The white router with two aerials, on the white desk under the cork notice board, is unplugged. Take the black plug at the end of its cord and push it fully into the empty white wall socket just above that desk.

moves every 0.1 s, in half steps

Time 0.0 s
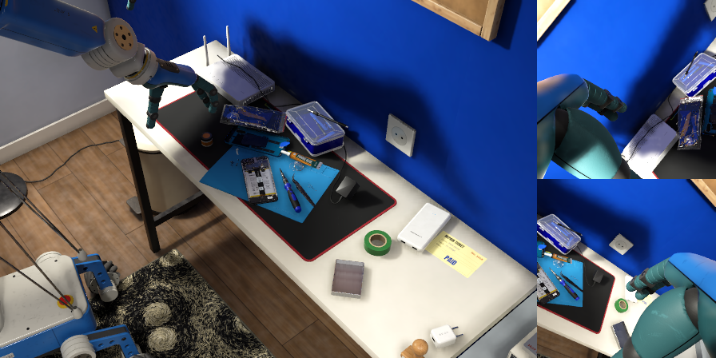C546 R449706490500600500590500544096t515488623i521606624m504606625e381607437 L424707595500600500410500456096t515512623i521394624m504394625e349679647

R506504502 L503504499
B503497502
B512492508
B523485517
B533478525
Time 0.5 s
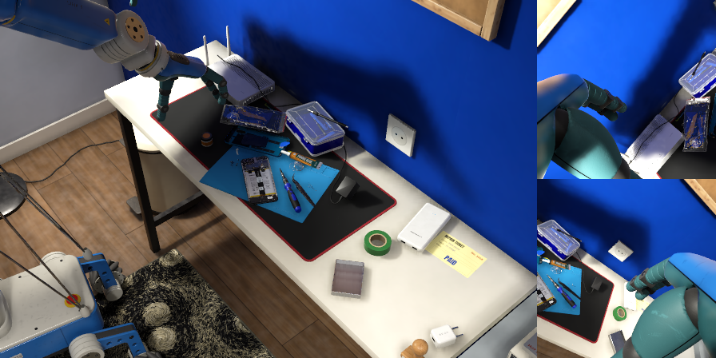C546 R454705494501600500589499546096t515488623i521606624m504606625e389607439 L425706598501600500411501454096t515512623i521394624m504394625e352679648

B542472531
L523510499 B549469536
B553468539
B553469540
B551470539
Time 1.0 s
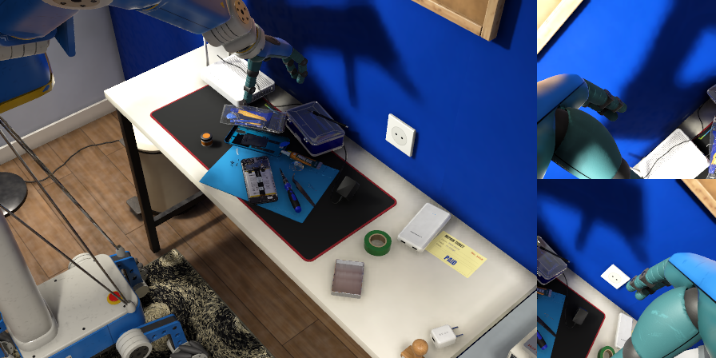C546 R496707513499600501581500559096t515488623i521606624m504606625e431608448 L452707612499600500419500441096t515512623i521394624m504394625e366679650

B547473535
B540478529
B529483522
B517489514
hold
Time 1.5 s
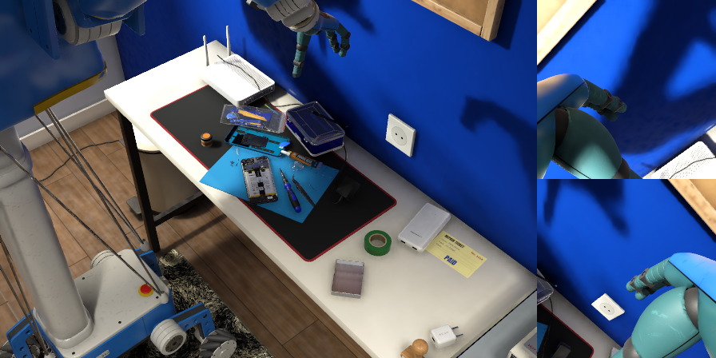C546 R516707531499600500575501566096t515488623i521606624m504606625e459607460 L463708626499600499425499434096t515512623i521394624m504394625e374679656

hold
hold
R491500499
hold
hold
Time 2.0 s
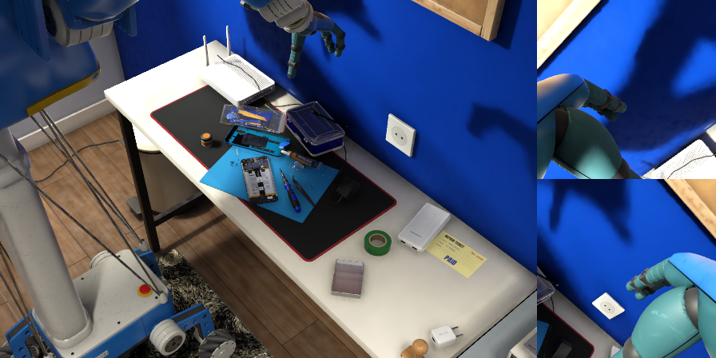C546 R513706530500600500575500566096t515488623i521606624m504606625e459607460 L461707625500600500425500434096t515512623i521394624m504394625e375679655

hold
hold
hold
hold
hold
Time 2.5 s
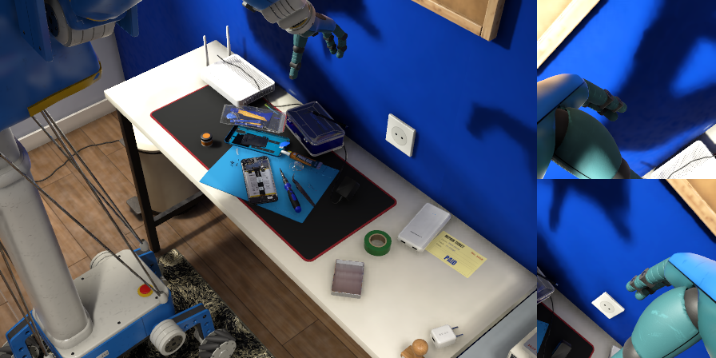C546 R514706529500600500575500566096t515488623i521606624m504606625e459607459 L462707624500600500425500434096t515512623i521394624m504394625e375679655

hold
Re502510489
Re503520478
R496504499t500504501i500496501m500495500e505530472
R500518500500508500500t500512501i500488501m500488500e516546470
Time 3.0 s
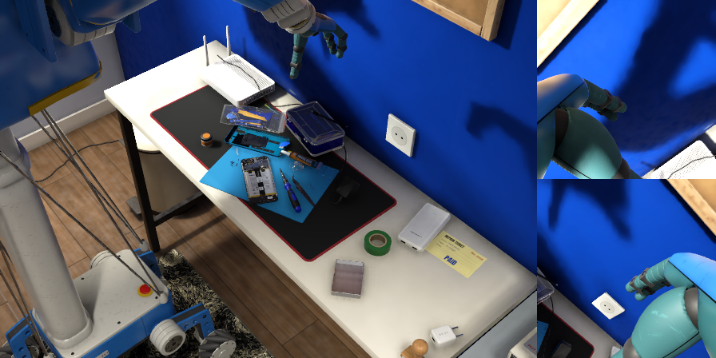C546 R514707530500600500576500565096t515491624i521602625m504603625e460610456 L462707624500600500425500434096t515512623i521394624m504394625e375679655

R507534500500518500500i500486501m500488500e528572466
R514548500498526499500t500512500i500489500m500488500e537616450
R517552500498530499500t500504500i500499500m500499500e533666438
R519558496498534499500t500502500i500500499m500499500e527684450
R519566501500536500500t500505500i500496500m500495500e524670480
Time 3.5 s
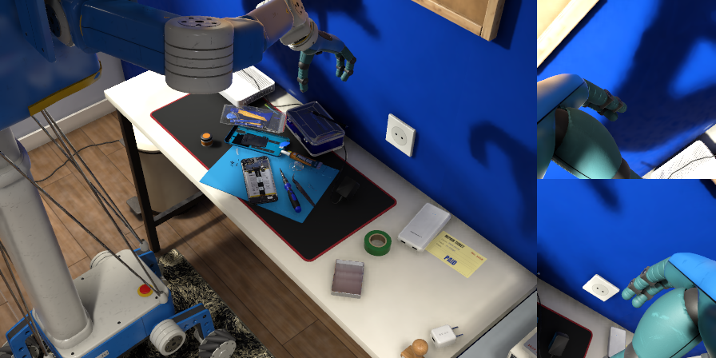C546 R519719529500600499589501545074t515503624i521591625m504592625e467642444 L462707624500600500425500434096t515512623i521394624m504394625e375679655

R519572504498540499500m500495500
R518574505498542499500i500496500m500495500
R518574505498542499500t500514500i500491500m500496500
R519576504497540501500t500501500i500499500m500499500
R518578502497540501500m500499500
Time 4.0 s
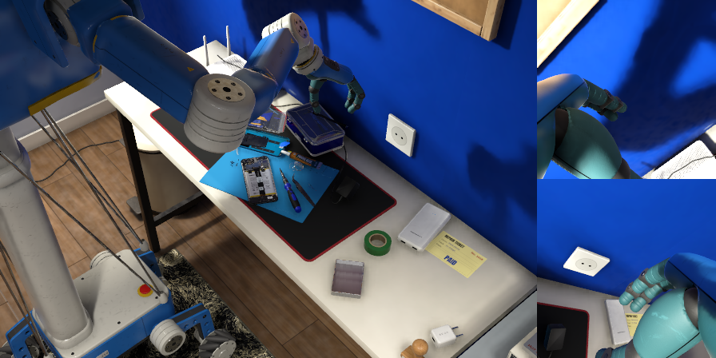C546 R524738530498600498599502510057t515512625i521583626m504586625e471673449 L462707625500600500425500434096t515512623i521394624m504394625e375679655

R516578501498542499500
R516576501498542499500
R516576501498542499500
R516578501498540499500
R513578502498540499500
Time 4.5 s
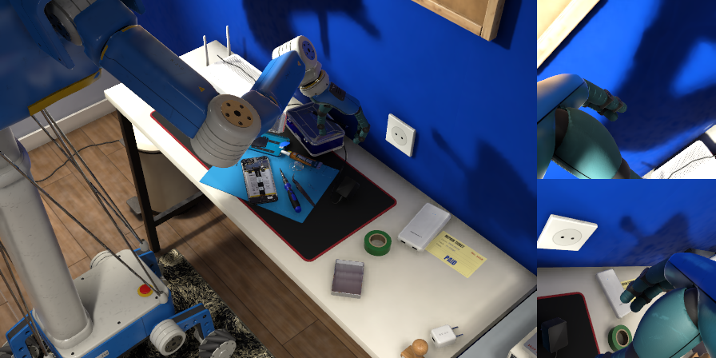C546 R529758530498600498597502474062t515509624i521585625m504585625e472693461 L462707624500600500425500434096t515512623i521394624m504394625e375679655

R512576501498542499500
R509576501498542499500e500550560
R507578500498542499500e500546563
R507580500498540499500e498544567
R504574501498538499500e495540567
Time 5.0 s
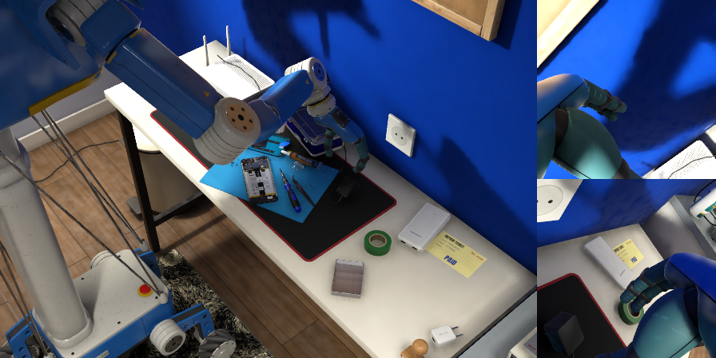C546 R532778530497600497581501441062t515509624i521585625m504585625e471706476 L462707624500600500425500434096t515512623i521394624m504394625e375679655

R500564500497534501500e495530560
R499546502498526499500
R497526501
hold
hold
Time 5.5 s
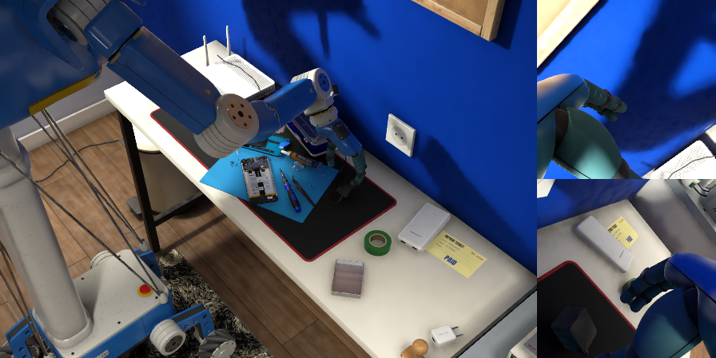C546 R532786531496600497571500430062t515509624i521585625m504585625e469711485 L462707625500600500425500434096t515512623i521394624m504394625e375679655

R498500499500500500500
hold
R502502504t500505500i500495500m500495500
R514512512
R522526517t500505500i500495500m500495500
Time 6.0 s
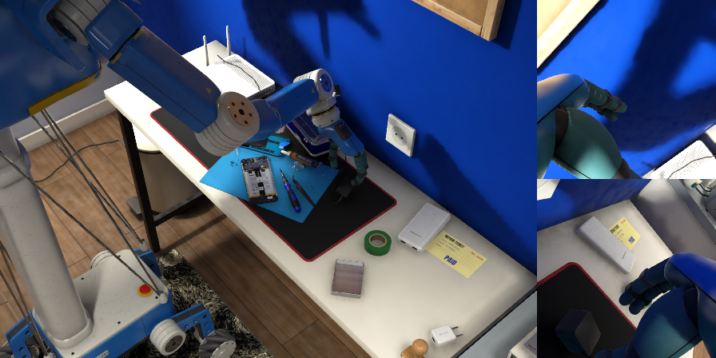C546 R534787532496600497571501430054t515512624i521581625m504581625e470711487 L462707624500600500425500434096t515512623i521394624m504394625e375679655

R519546515t500506500i500496500
R508558510501498498500t500501500i500499500
R501554503t500506499i500495499m500497499
R498542499t500499500i500500499m500499500
R497530498i500501500
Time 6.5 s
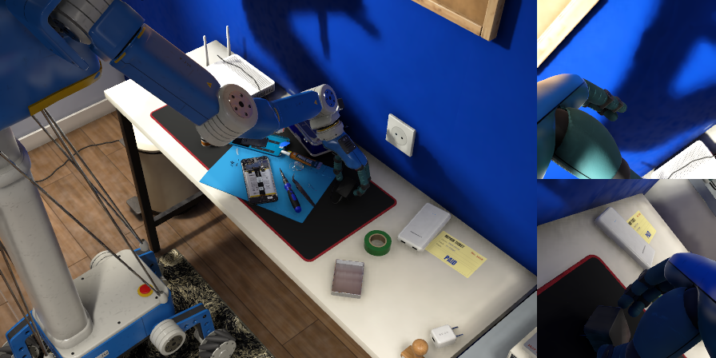C546 R536800533496600497572501430046t515517624i521577625m504578625e469714496 L462707624500600500425500434096t515512623i521394624m504394625e375679655

R497518501m500501500
R497508501
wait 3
R498500499
hold
R497500498
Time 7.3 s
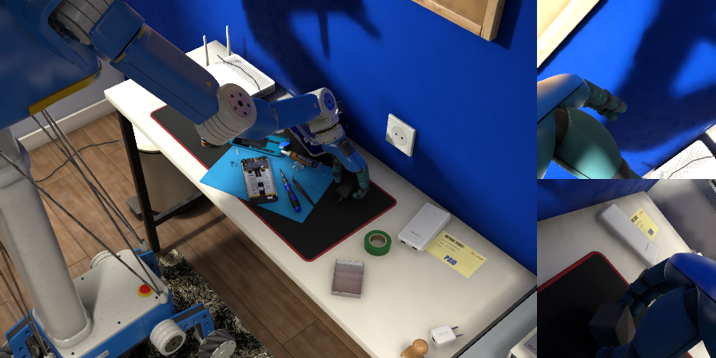C546 R536801533497600497572500430049t515515624i521579625m504579625e468715498 L462707624500600500425500434096t515512623i521394624m504394625e375679655

hold
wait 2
Rt500505500i500495500m500495500
hold
Rt500505500i500495500m500495500
Rt500504500i500495500m500496500
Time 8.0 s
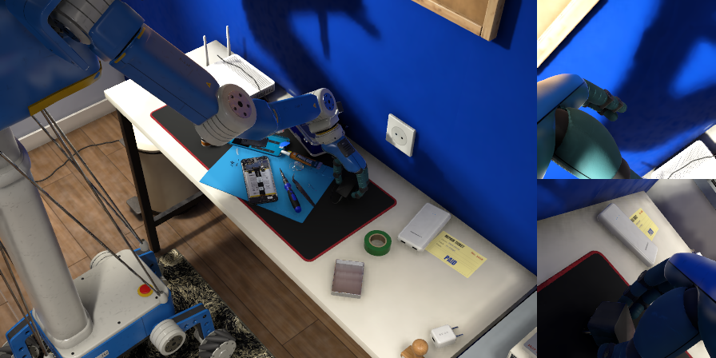C546 R536801533497600497572500430040t515519624i521574625m504574625e468715497 L462707624500600500425500434096t515512623i521394624m504394625e375679655

Rt500504500i500495500m500496500
Rt500504500i500495500m500496500
Rt500504500i500495500m500496500
Rt500499500i500501500m500496500
Rt500504499i500498499m500499500
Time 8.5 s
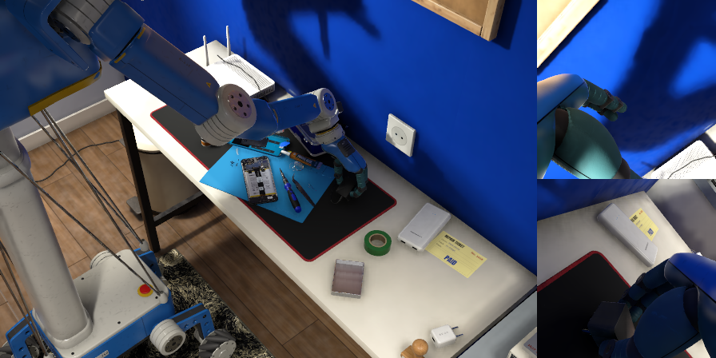C546 R536801533497600497572500430032t515522625i521569626m504569625e468715497 L462707624500600500425500434096t515512623i521394624m504394625e375679655

Rt502522494i500487496m500495498
Rt504539485i499476491m500489495
Rt505545479i499471488m500485494
R497496501502502497500i499471488
R498482499507502490500i498470488m501484494
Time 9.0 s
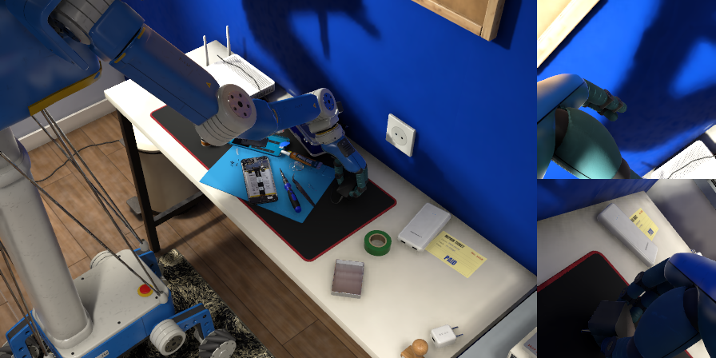C546 R536801533497600498572500430027t515525624i524567625m504568625e468715497 L462707624500600500425500434096t515512623i521394624m504394625e375679655

R501468498514502483500i496471488
R501458498520504477500
R504456501524504473500
R511458502528504470500e491494446
R515462506529504469500e491494453
